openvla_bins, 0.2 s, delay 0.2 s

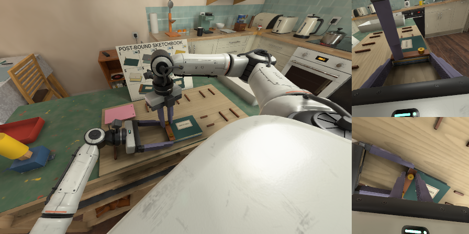R -42 23 527, 0 70 72, 80 -43 42, 29. L -45 70 522, 89 -2 45, 34 68 -65, 110. Base. Head -45 46. Camera 454, 0 -69 -72

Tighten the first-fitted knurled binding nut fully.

128 128 128 128 128 128 0 128 128 128 128 128 128 205 128 128 128 128 128
